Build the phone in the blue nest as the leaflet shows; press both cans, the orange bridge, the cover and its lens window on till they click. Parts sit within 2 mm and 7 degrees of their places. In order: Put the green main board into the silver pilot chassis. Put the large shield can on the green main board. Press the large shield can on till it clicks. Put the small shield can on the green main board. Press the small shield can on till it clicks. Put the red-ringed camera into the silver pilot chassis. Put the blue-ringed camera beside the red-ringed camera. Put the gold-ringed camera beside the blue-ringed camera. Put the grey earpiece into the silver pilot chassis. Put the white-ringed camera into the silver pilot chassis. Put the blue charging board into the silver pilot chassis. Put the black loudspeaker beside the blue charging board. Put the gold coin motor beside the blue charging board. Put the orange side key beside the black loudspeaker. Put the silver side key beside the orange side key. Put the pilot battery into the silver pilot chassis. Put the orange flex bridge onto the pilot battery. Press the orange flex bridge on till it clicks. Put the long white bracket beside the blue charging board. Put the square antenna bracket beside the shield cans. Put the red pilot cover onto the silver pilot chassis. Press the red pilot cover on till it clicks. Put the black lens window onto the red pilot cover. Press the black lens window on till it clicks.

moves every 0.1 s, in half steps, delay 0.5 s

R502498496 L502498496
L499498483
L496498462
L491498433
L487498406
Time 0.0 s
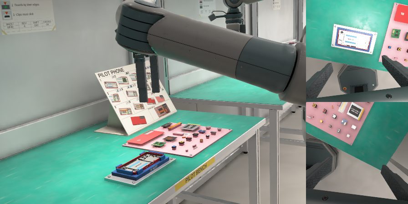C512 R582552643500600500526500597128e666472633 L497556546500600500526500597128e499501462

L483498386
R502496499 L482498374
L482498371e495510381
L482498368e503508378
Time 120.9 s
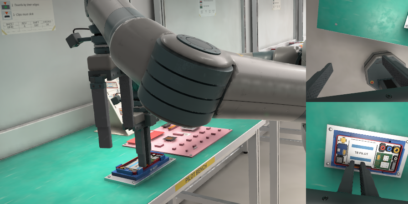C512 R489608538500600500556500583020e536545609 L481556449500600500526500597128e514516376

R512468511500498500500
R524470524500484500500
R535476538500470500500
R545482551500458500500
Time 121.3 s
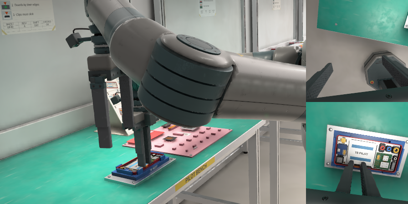C512 R489607538500600500556500583019e536544609 L481556449500600500526500597128e514516376

R553490557500452500496
R556494561500452500500
R557498559500452500500e546496561
R557498559500452500500
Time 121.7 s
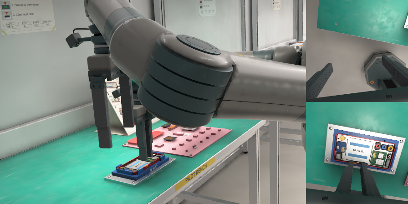C512 R491602540500600500552500585019e537542611 L481556449500600500526500597128e514516376

R557498559500452500500
R557498562502452499500
R557498562502452499500
R556498561502452499500
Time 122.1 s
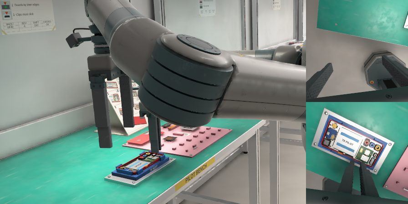C512 R499601549500600500528500596015e543541620 L481556449500600500526500597128e514516376

R557498559499452498500
R557498559499452498500
R558500561500452500500
R557500559502452499500
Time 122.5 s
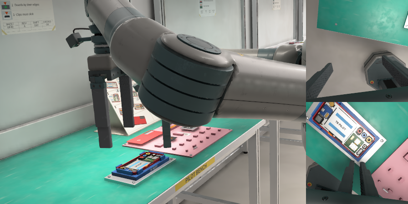C512 R509601559499600500500500600015e552541631 L481556449500600500526500597128e514516376

R557502559502452499500
R555508556502452499500
R549516553500452500500
R538526541500452500500
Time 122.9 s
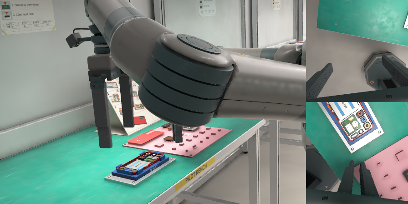C512 R518601569500600499472501596015e562541640 L481556449500600500526500597128e514516376

R528532529500452500500
R517532515500452500500
R508526507500454500500
R504516502500468500500
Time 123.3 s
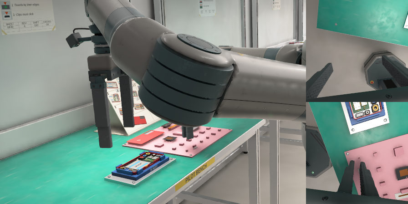C512 R527602579500600500446500584015e574542648 L481556450500600500526500597128e514516376

Re500498500
R502502499500494500500
R502498499
hold
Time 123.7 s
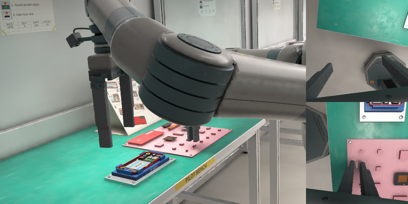C512 R531607584500600500425500566015e582545652 L481556450500600500526500597128e514516376

hold
hold
hold
R502498499
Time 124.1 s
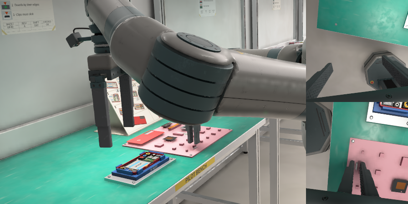C512 R532609584500600499418500557015e583546652 L481556450500600500526500597128e514515376

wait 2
R502508499
R502518499
R502524499
R500524500
R500520500
R503514500
hold
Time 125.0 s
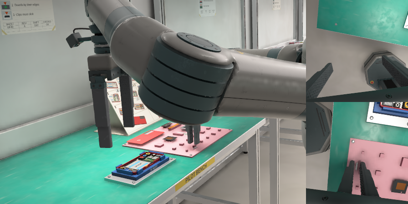C512 R531609584500600499418500557015e583546652 L481556450500600500526500597128e514515376

hold
hold
R500498500500500500485
hold
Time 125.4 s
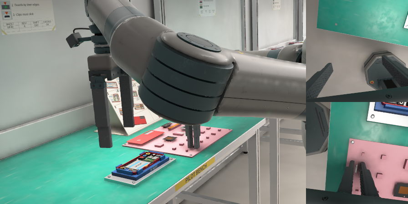C512 R531613584500600499418501557015e583548652 L481556450500600500526500597128e514515376

hold
R502498499
R502496499
R502484499
R502468499
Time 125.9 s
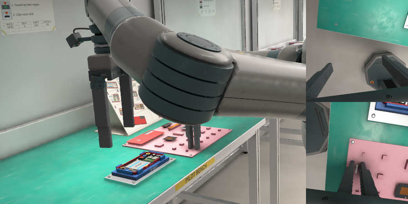C512 R532614584500600499418501557009e583548652 L481556450500600500526500597128e514515376

R498450494
R488436484
R465438459
R442452434
R423470413
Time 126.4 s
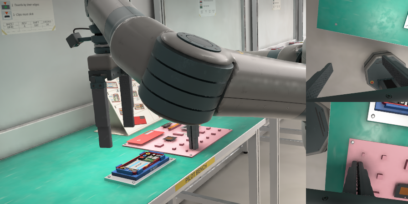C512 R531613584500600499418501557003e583548652 L481556450500600500526500597128e514515376

R415486402e384488418 Le498502504
R413494400501500502500
R413498400
R413498400
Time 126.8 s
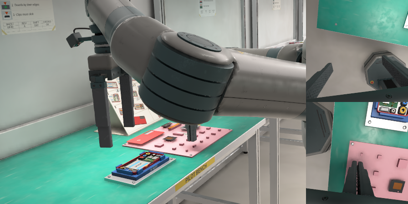C512 R529604582500600499418501557003e579544650 L482556450500600500526500597128e514515376

R413500400
R417504405
R425512412
R443522435
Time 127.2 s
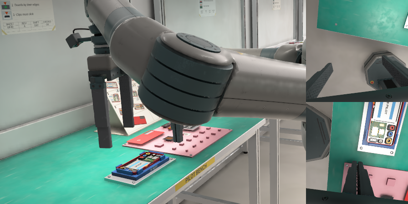C512 R515601566501600500418501557003e560542638 L481556449500600500526500597128e514515376

R465528459
R485524481
R495512494
hold
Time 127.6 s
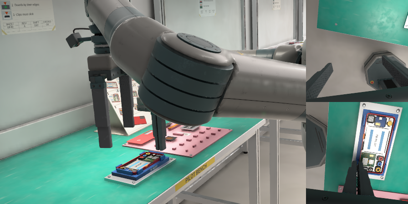C512 R500601550501600500418501557003e544542621 L481556449500600500526500597128e514515376

hold
hold
R501504502
R501508502
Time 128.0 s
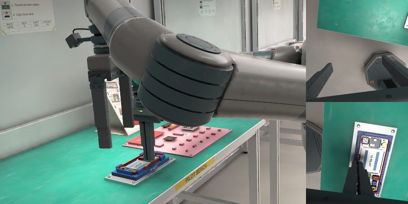C512 R493605541501600500418500557003e538544612 L481556449500600500526500597128e514515376

R501512502
R503510500
R503508500
hold
hold
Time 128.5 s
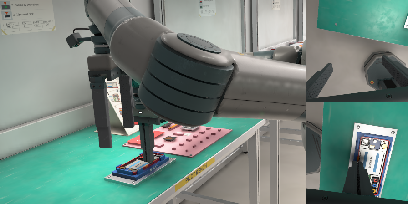C512 R492606540500600500418500557003e537545612 L481556449500600500526500597128e515515376

R502498503
R504496505
R504498505
R502500503
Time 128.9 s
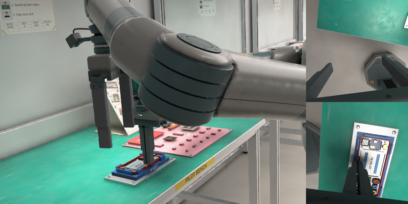C512 R492608540500600500418500557003e537546612 L481556449500600500526500597128e514515376

hold
hold
hold
hold
hold
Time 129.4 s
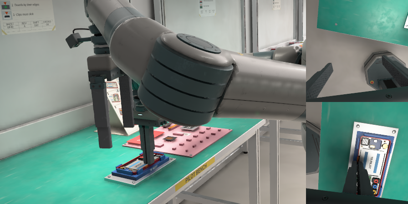C512 R492608541500600500418500557003e538546612 L481556449500600500526500597128e514515376

R502500503
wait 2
R504498502500500500510
R503498500500500500506
hold
R501498502
R501494502
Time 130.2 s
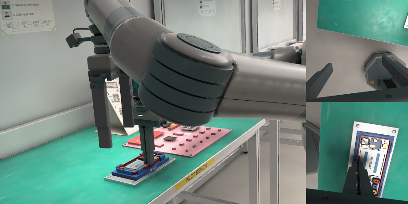C512 R492608541500600500418500557003e538546612 L481556449500600500526500597128e515515376

R501484502
R506472511e505478509
R513460526
R525460554500508500500
R536470584500524500500
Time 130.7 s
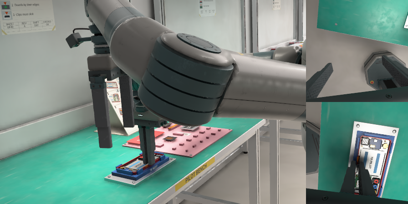C512 R492608541500600500418500557008e538546612 L481556449500600500526500597128e515515376

R545484608500538500500
R548492618500544500500
R550496621500546500540
R550498621500548500540
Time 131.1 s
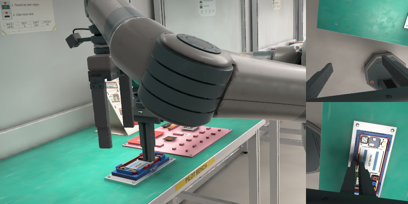C512 R493605542500600500418500557008e538543614 L481556449500600500526500597128e515515376

R551498623499548498540e593500582
R551498623499548498532e596496577
R551498623500548500500
R550500621502548499500
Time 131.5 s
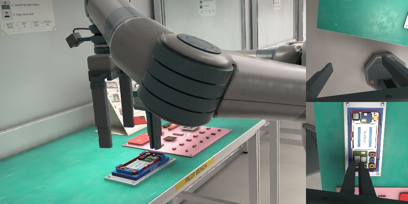C512 R499601558500600500429500570008e548541627 L481556449500600500526500597128e514515376

R550500621502548499500
R549498622502548499500
R548498622500548500500
R550498621500548500500
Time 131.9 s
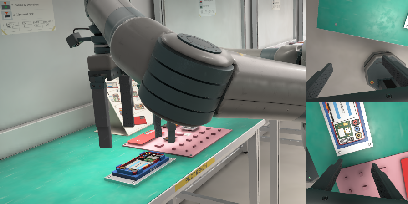C512 R507601578500600499451500587080e564542641 L481556449500600500526500597128e515515376

R550498621500548500500
R550498621502548499500e589494529
R550498621502548499500e588492524
R550498621502548499500
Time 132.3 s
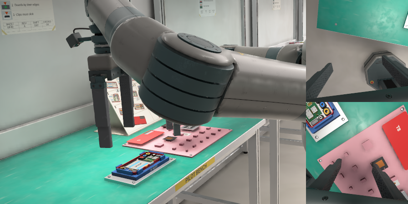C512 R515601599500600500477500597080e582542652 L481556450500600500526500597128e515515376

R548504618500548500500
R546516609502548499500
R537528588503548500500
R525536557503548500500
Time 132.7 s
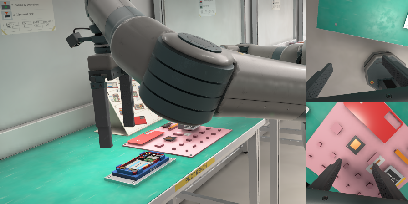C512 R523601620500600499505501600080e599542658 L482556450500600500526500597128e514515376

R512534528501538502500
R505520509500524500500
hold
hold
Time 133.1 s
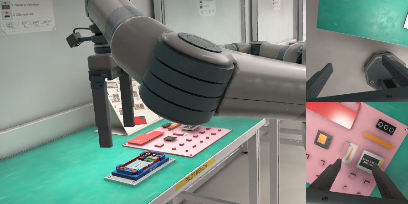C512 R531602640500600499533501594080e613542661 L482556450500600500526500597128e514515376

hold
hold
hold
R502498496
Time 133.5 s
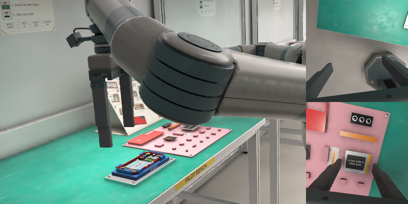C512 R534607647500600500553500585080e618543662 L482556450500600500526500597128e514515376

R501498494
hold
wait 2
R502510499
R502522499
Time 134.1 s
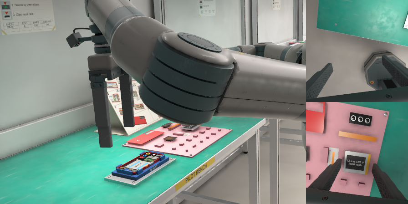C512 R534608647500600500555500583080e618543662 L482556450500600500526500597128e514515376

R502524499
R502516499
hold
R502502499
hold
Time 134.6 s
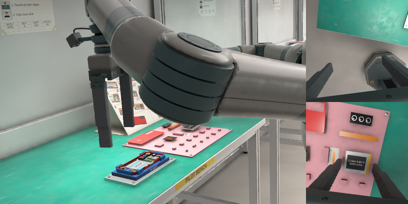C512 R534608647500600500555500583080e618543662 L482556450500600500526500597128e514515376

hold
hold
R502498499500500500487
hold
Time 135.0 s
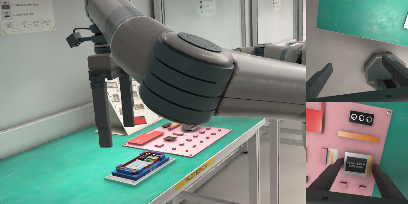C512 R534612647500600500555500583080e618544662 L482556450500600500526500597128e514515376

hold
hold
R502494499501500502496
R502480496
R498462491
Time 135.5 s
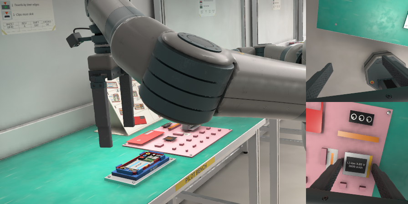C512 R534612647500600500555500583077e618544662 L482556450500600500526500597128e514515376

R487442467500500500500
R473436440e449480494
R458448411e426482490
R449470390
R444486378
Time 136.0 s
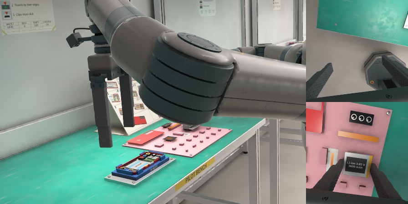C512 R534611647500600500555500583069e618544662 L482556450500600500526500597128e514515376

R442494375
R441496374
R441498374498502501500e391500462
R441498374e386500453
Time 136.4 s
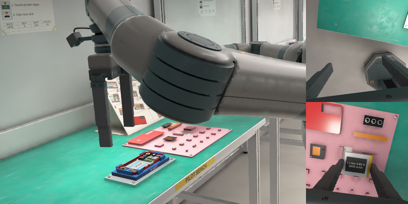C512 R529602636500600500555500583069e612542661 L482556450500600500526500597128e514515376

R441498374e387500447
R442498375e386498440
R442498375
R442498375
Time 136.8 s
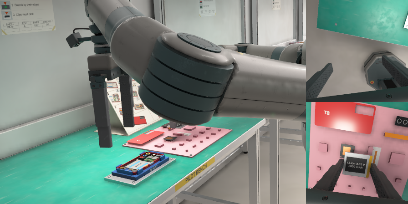C512 R519601616500600500555500583069e595542657 L481556450500600500526500597128e514515376

R441498374
R441498374500502500500
R442498375
R442498375e405494407
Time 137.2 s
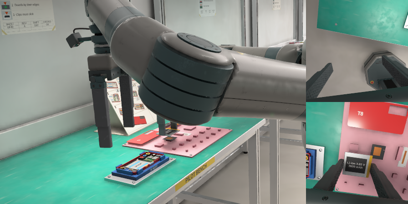C512 R508601595500600500556500583069e576541649 L481556450500600500526500597128e514515376

R443498377
R446502380
R447508389
R461522416
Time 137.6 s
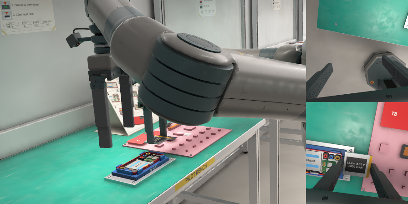C512 R498601573501600500557499583069e558541636 L481556450500600500526500597128e514515376

R475528446
R490524475
hold
hold
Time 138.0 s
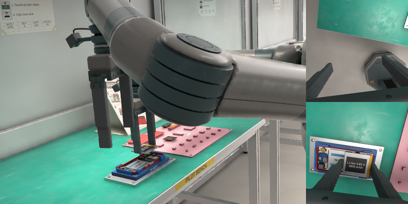C512 R488601553501600500557499582069e543541620 L481556449500600500526500597128e515515376

hold
hold
hold
hold
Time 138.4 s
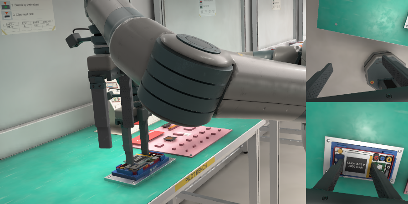C512 R483605543501600500557499582069e536543610 L481556449500600500526500597128e514515376

R504498505
hold
hold
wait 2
R501508502
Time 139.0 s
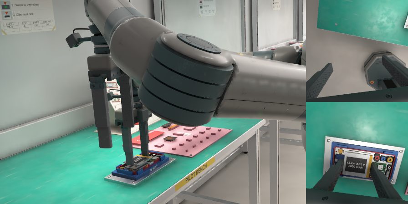C512 R483606543500600500557500582069e536543610 L481556449500600500526500597128e515515376

R501516502
R502518503
R503514500
hold
R503502500
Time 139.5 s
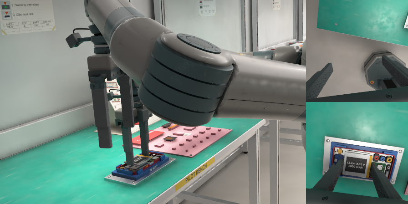C512 R484606544500600500557500582069e536544610 L481556449500600500526500597128e515515376

hold
hold
R501498502498500501510
R501498502498500501504
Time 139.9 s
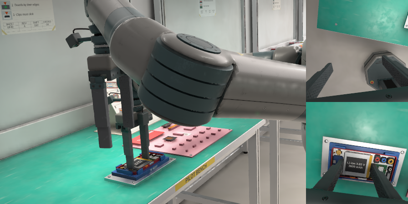C512 R484609544500600500557500582069e536545610 L481556449500600500526500597128e515515376

hold
hold
R504492502
R504478502
R506464511
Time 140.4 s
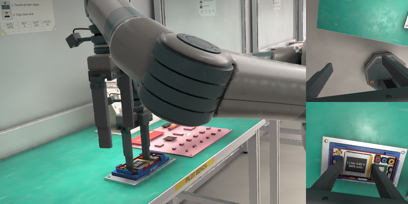C512 R484609544500600500557500582075e536546610 L481556449500600500526500597128e515515376

R510454528
R519458556
R530470589e544482565
R537484614e559488581
R540492624
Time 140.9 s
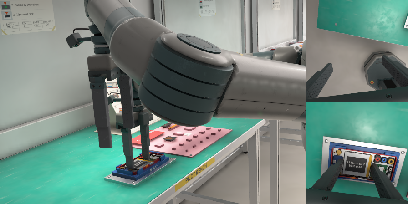C512 R484608544500600500557500582073e537545611 L481556449500600500526500597128e515515376

R542496627502500499535
R542498627
R542498627
R541498629
